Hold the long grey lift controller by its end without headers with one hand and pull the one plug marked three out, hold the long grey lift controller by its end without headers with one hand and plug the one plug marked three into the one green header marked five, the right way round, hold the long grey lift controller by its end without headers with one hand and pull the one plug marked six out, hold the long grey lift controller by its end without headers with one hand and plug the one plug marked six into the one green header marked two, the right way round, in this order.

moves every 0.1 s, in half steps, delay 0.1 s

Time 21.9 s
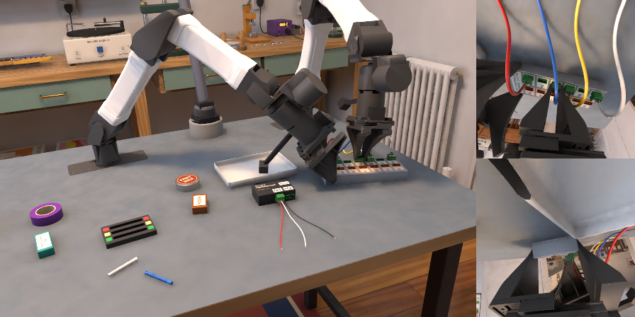C524 R547607457571570503497499600070 L565600463491596472600509499014

R328674539 L498434457473496453500
L486438461472502482500
L488436460473506520500
L496436457473506547500
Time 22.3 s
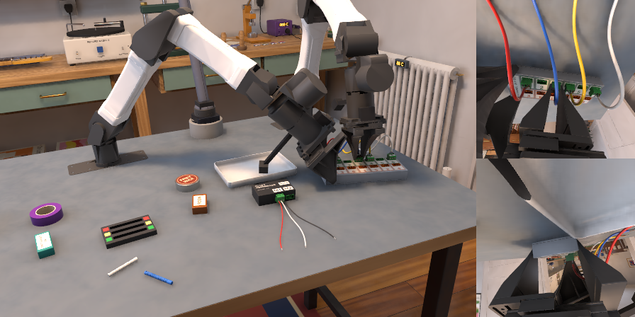C524 R547607457571570503497499600070 L564600463506596473600493498014

L515436454472502538500
L527440452474498510500
L526442449474494472500
L520440450473492448500
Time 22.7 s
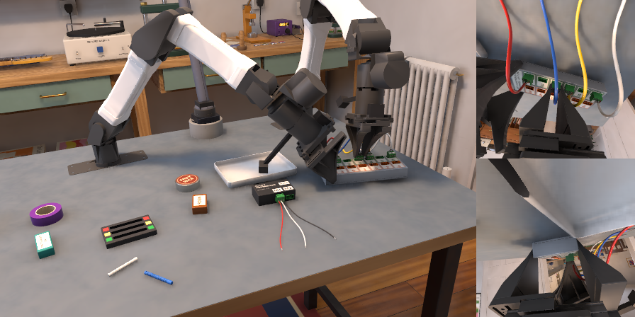C524 R547607457571570503497499600070 L565599463492596472600508500014

L501444456474498456500
L488448460473504480500
L490446460473506520500
L496444457473506547500
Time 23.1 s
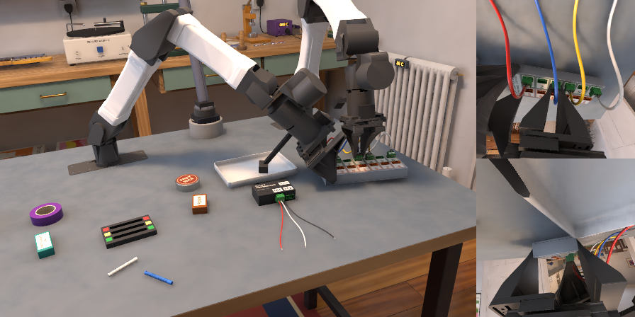C524 R547607457571570503497499600070 L564599463506596473600493498014

L511444455473502543500
L519444452475500521500
L520444450473498490500
L516442450472496470500
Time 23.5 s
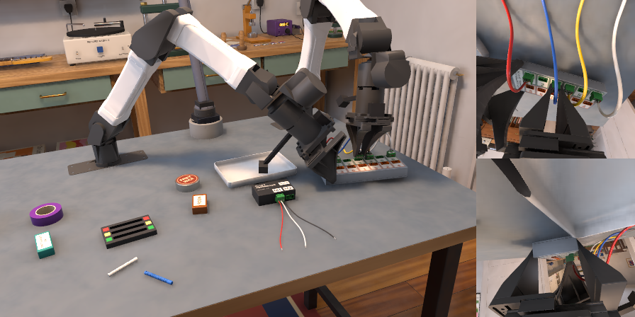C524 R547607457571570503497499600070 L565598463491595472600510500014

L509442453
L509442453471498476500
L509442455
R335672538518504580500
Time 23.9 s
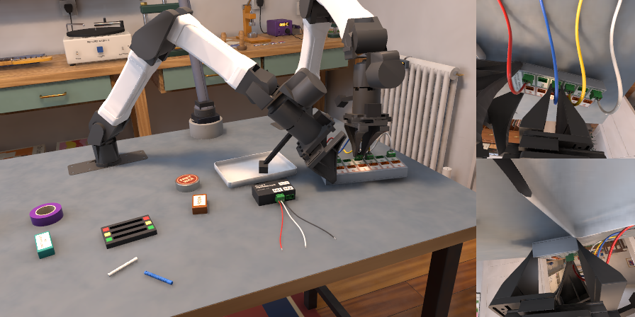C524 R547607457571570503497499600070 L564598463498596473600502499014

R361650534516504569500
R387626528514504559500
R393622527514504557500
R393622527
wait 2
R361650534516504569500 L513444455469494477500
R338674541518506582500 L514444458471494465500
R332678542520506584500 L502446460472498474500
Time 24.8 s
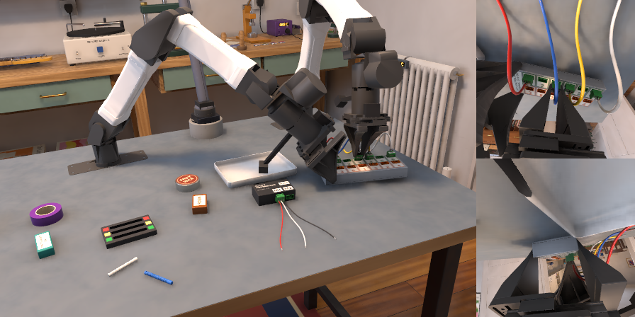C524 R547606458571570503497499600070 L564598463500596473600500499014

R332678542 L492448460473504492500
L492448460474506524500
L498446457475506547500
L515444454474502539500
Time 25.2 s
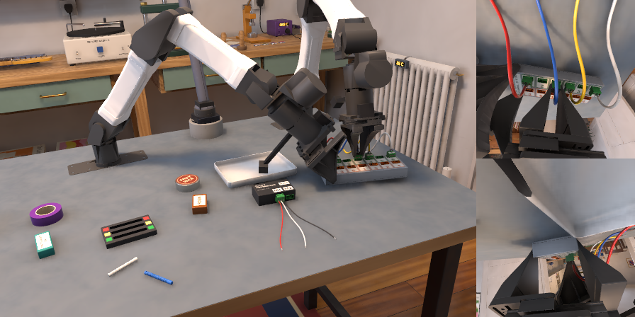C524 R547607458571570503497499600070 L564598463504596472600496499014

L530444450474498510500
L523458457478494472500
L503480480487494450500
L485486494492498458500
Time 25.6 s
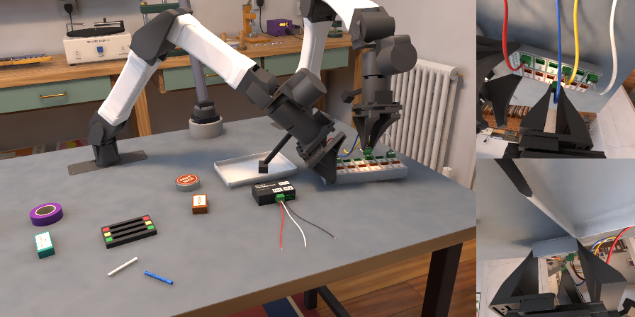C524 R547607458571570503497499600070 L568593458498593464600502501014

L474488500495502481500
L490484499495502509500
L505486497496502526500
L511486496
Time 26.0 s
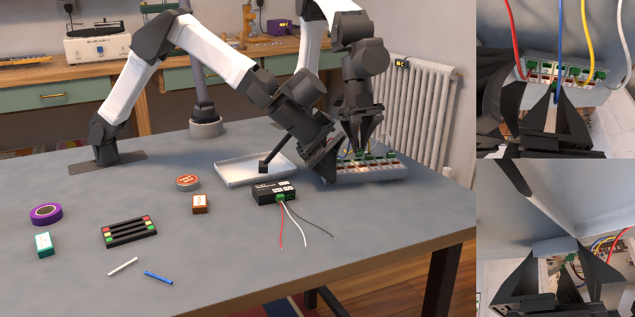C524 R547607458571570503497499600070 L564593459506593464600493498014

L513486494498502516500
R334676542
R338672541520506580500 L495494493499504504500
R363650534518504569500 L494498497
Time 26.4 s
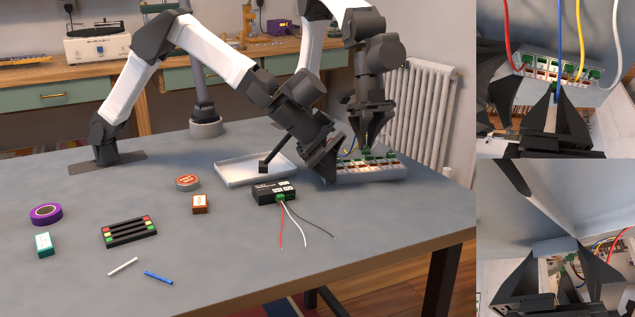C524 R547607458571570503497499600070 L566592458500593462600499499014

R389628528516504557500
R393624527514504555500
R393622527
R393624527
hold
R393626527514504557508 L496494499
L497476510503506507500
R393624527 L501452520502508510500
L517438519494510513500
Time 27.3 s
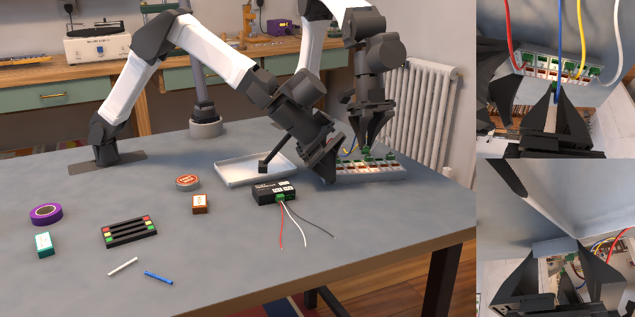C524 R547606458571570503497499600070 L566591459500593463600500499014

L539436510486510514500
L556460504476508511500
R393624527514504555490 L561488499473506506500
L545514497475504502500
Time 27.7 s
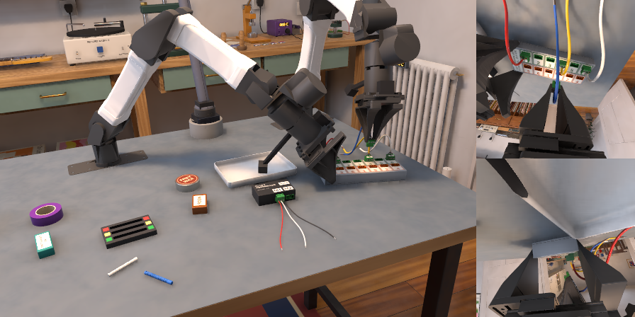C524 R547606458571570503497499600070 L573587461494592461600506499014

L524540500484504502500
R393624527 L506558501493504503500
L498558500499504504500
L496546497501504504500
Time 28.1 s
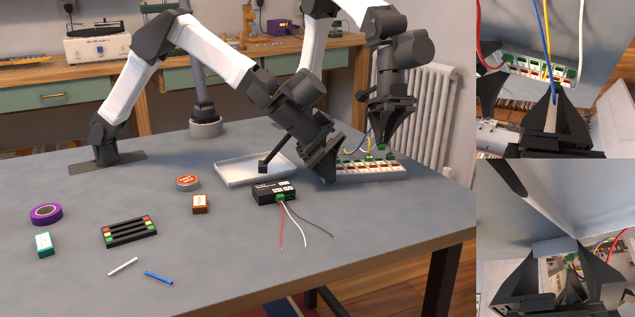C524 R547606458571570503497499600070 L577594463493590458600507499014

L496536499
L496530501
hold
hold
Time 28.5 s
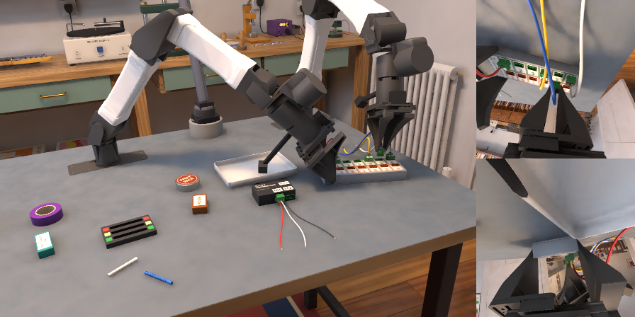C524 R547606458571570503497499600070 L577596463493591458600507499014

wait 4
L498524500500506502500
L500530500
L497536504
L497540508504506503500
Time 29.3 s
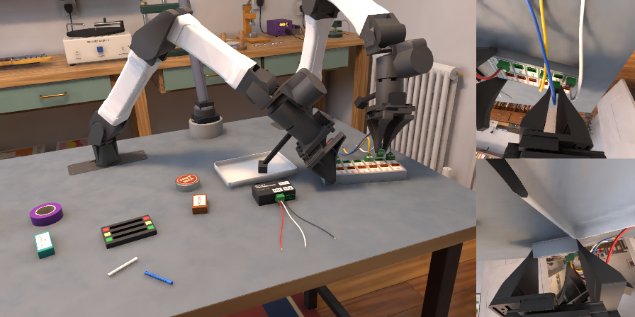C524 R547606458571570503497499600070 L577597463493590458600507498014

L496542516508504503500
L499544522512502502500
L516546539521498495500
L534550560528494488500
L539540575533492485500
